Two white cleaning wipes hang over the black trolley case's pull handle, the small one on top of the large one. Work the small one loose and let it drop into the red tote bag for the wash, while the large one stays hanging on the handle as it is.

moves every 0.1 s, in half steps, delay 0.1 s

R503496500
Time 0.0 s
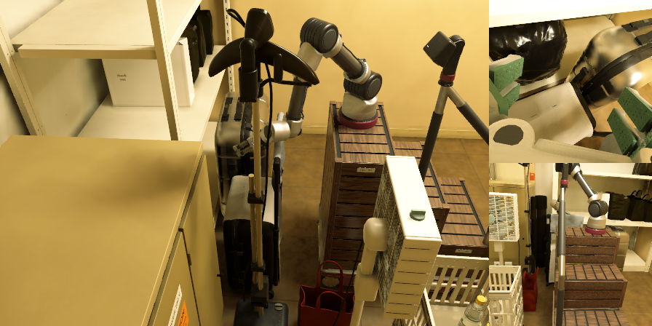C538 R493776636451566557572494569112

R503488498496502501500
R508476494491502502497
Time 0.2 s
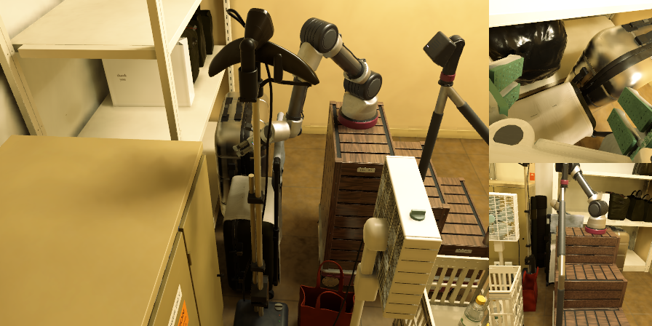C538 R493775636451566557573495569112

R517452485481506501500
R525428474471510501497
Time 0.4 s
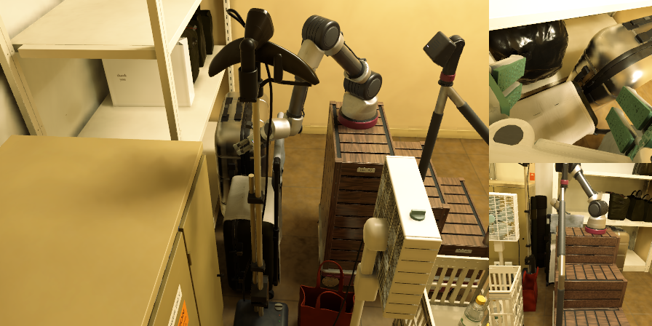C538 R494773635451568555573498568109

R531410467460512502500
R534404465451514501496
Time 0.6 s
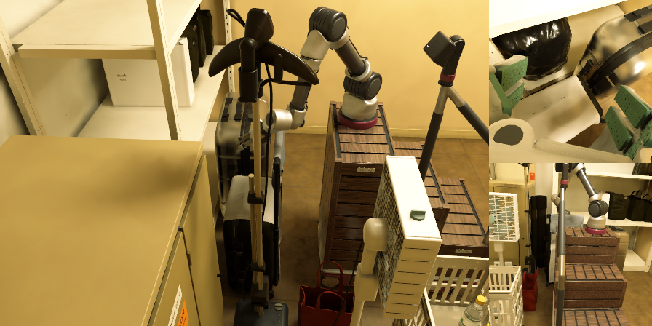C538 R498762631453575546576509564106

R538404464447514502500
R540406460444514501497
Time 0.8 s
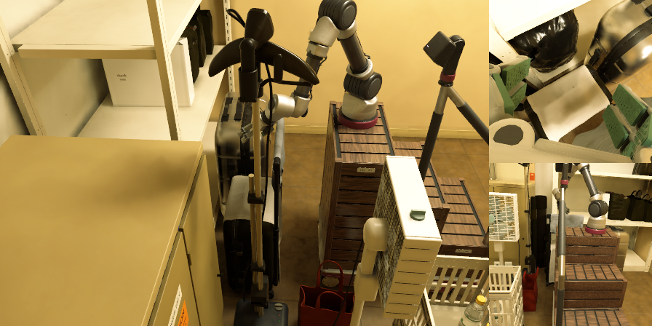C538 R500754628454581536579518559101

R543412461443512500500
R543420464443512500496
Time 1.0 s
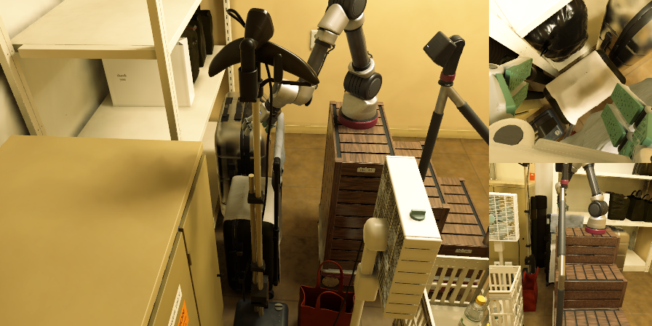C538 R505745624454586521581530550098

R543428464441514501500
R543436464441514501496
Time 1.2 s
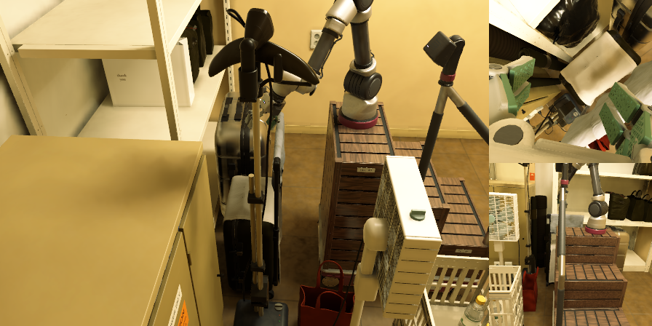C538 R510735619454589501583542536094

R544444465443514500500
R546452464443516497495
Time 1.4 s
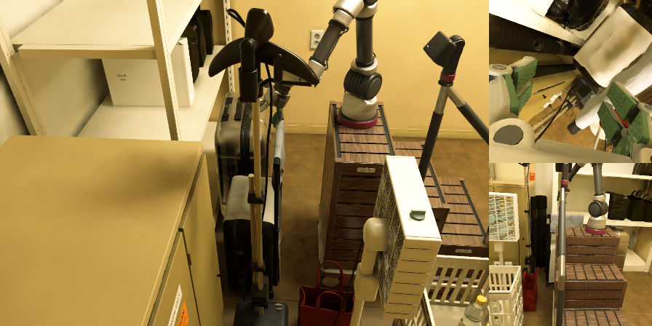C538 R513731616454588489584548526090

R547460466443518497500
R548468464443520497496
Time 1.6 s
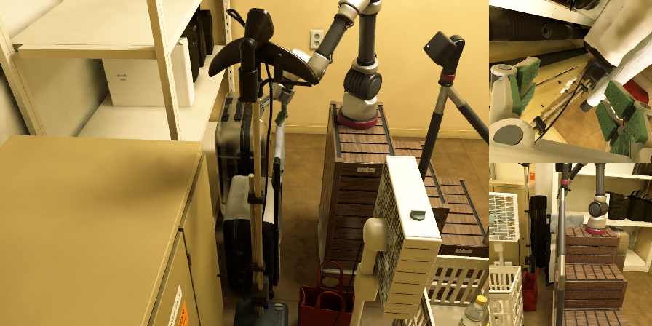C538 R519725612453583470586551507084

R550478466446522495500
R551486465448524493495
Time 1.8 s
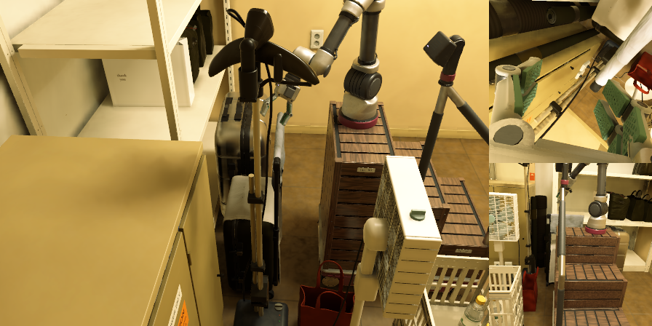C538 R523723609451578461586551494080

R545496467454524492500
R542504469463524490500
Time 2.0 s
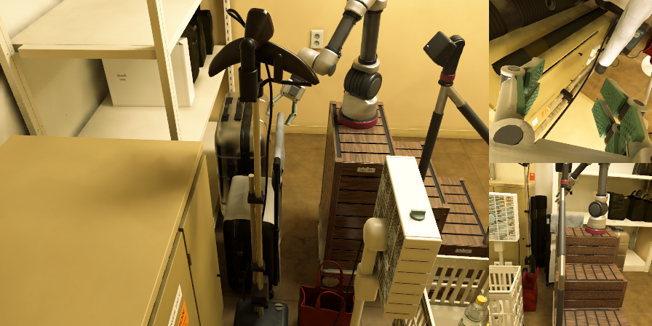C538 R527722606449571451586546478075

R539508472470524490495
R540512470472528489500
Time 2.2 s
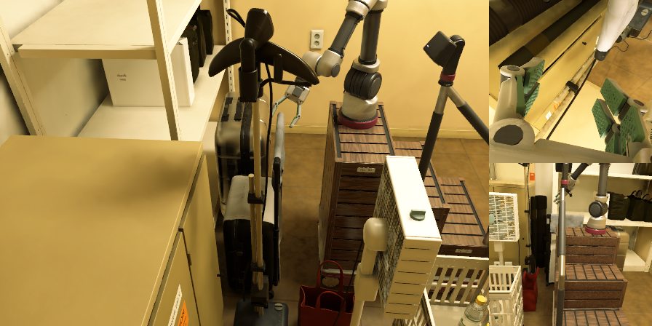C538 R532723603447566446585538462069

R542518469471532487497
R542528469473536483500
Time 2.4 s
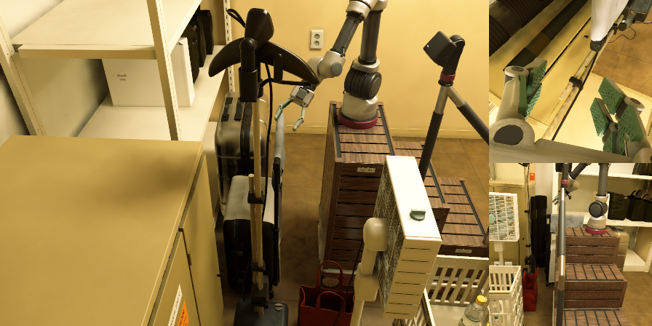C538 R536725600443562446581529449066

R540532470474538482500
R536538471477540479500
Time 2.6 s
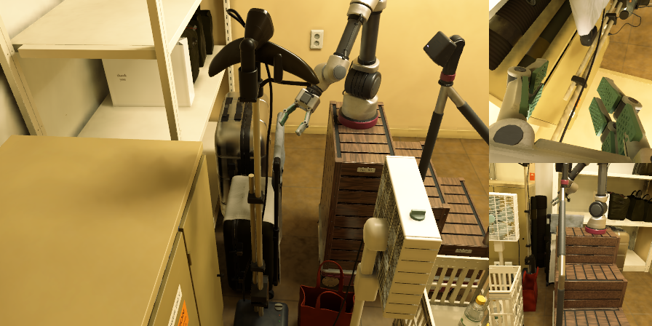C538 R539728597440561448576522439066

R534544472481542477500
R531548472483546477500
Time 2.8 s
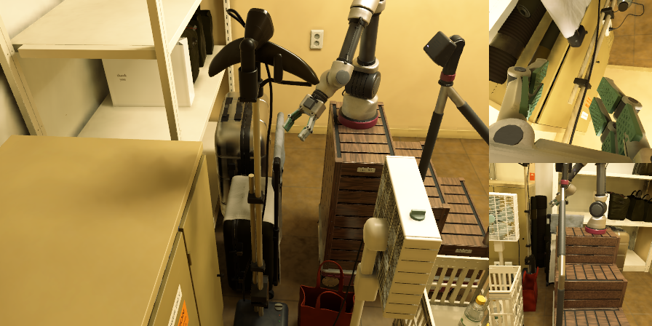C538 R542733594437561452567511426066

R530552470486550478500
R529556471489552475500
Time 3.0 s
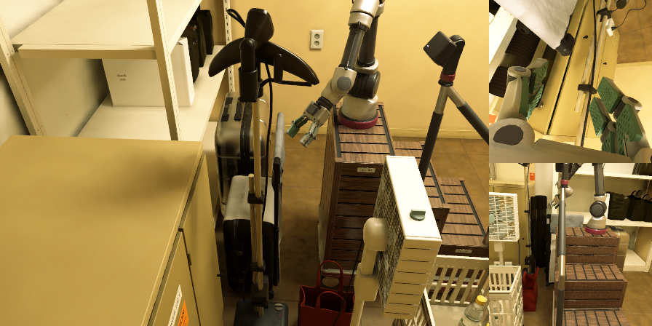C538 R546740590434564462549499413066

R524558472491552477500
R521560472492552479500
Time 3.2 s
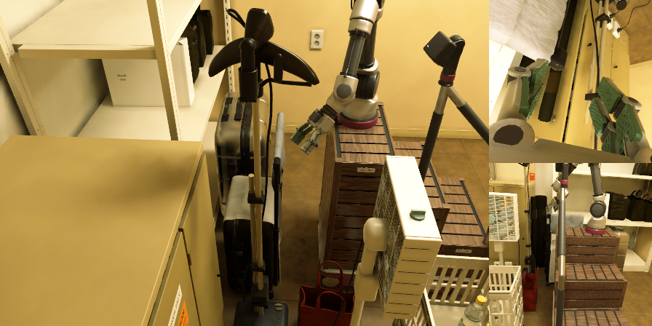C538 R548744588433568470536494407066

R520562473495554479500
R517564473496554481500
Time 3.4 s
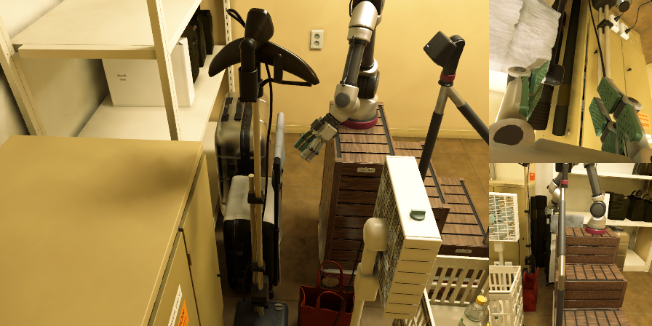C538 R550753584433573484511489401066

R515566474498554484500
R514570475501556487500
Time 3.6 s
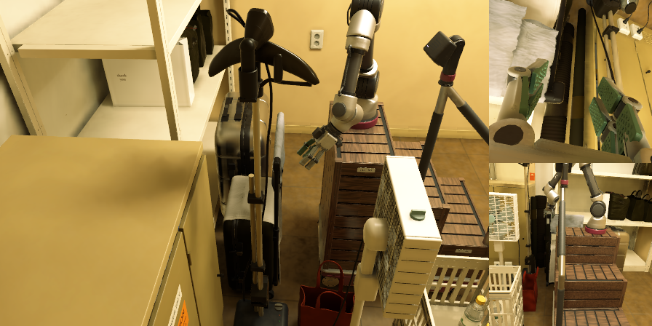C538 R551758582435576494495488401066

R509572476502558489500
R506580478505556494500
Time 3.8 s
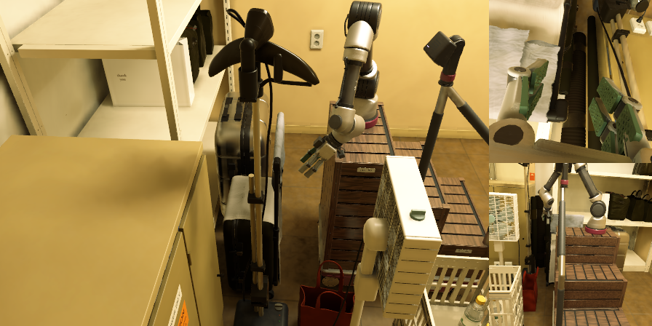C538 R552766579439579507474489404066

R505588484509556498500
R504598492514552505500
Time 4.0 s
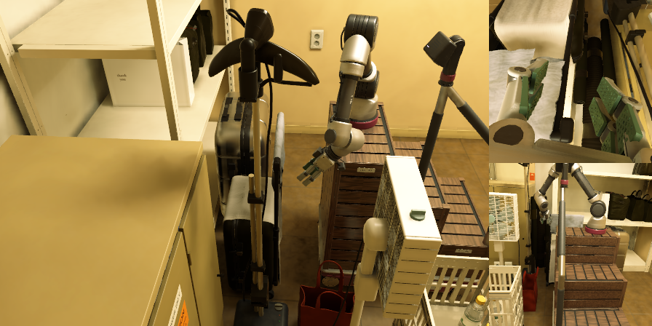C538 R553777577444579526450493414066

R500602500520548510500
R498604514525540517500
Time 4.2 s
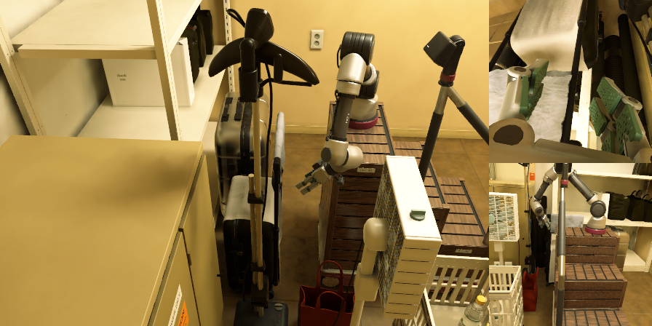C538 R553786576447576537439496421066

R497602527527532520500
R499596536528522521500
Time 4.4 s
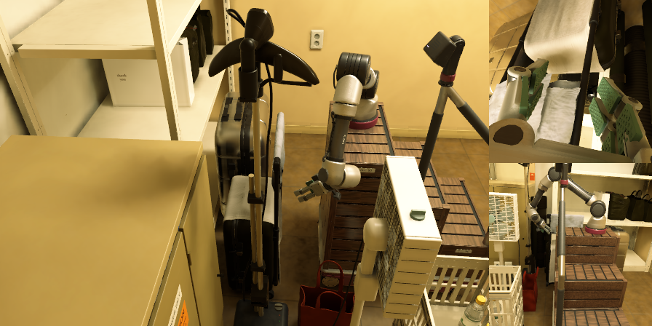C538 R552800579449566555426499433066

R498588538525516521500
R500568534519512516500
